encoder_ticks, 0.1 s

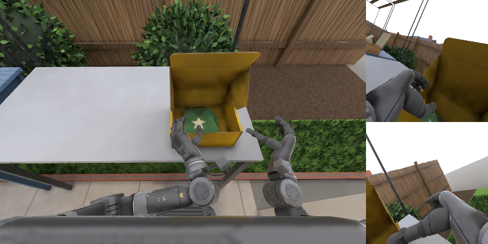R joints -37 19 2 137 -60 -31 138, 353 -302 188, 92 27 -28, 36 -87 34, 96, tips 66 -23 108, 21 96 126, 4 96 125, -12 96 122, -28 95 107. L joints 14 4 -77 114 -78 -99 129, 355 -30 207, 91 -28 -30, -38 -85 -37, 42, tips 15 -18 124, 21 -76 126, 4 -76 126, -12 -76 121, -28 -78 109. Torso joints 331. Base. Head 0 54. Camera 68 -1 632, 57 0 -82, 0 -100 0
1626,2262,2068,3603,1366,1691,3616,96,66,-23,108,21,96,126,4,96,125,-12,96,122,-28,95,107,2211,2093,1173,3349,1164,925,3511,42,15,-18,124,21,-76,126,4,-76,126,-12,-76,121,-28,-78,109,331,0,0,2048,2049,2667

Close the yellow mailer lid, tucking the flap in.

1620,2319,2115,3595,1435,1708,3624,96,77,-24,100,21,96,126,4,96,125,-13,96,122,-28,97,106,2237,2109,1172,3411,1190,961,3433,44,15,-18,124,21,-76,126,4,-76,126,-12,-77,121,-28,-79,109,331,0,0,2048,2049,2666
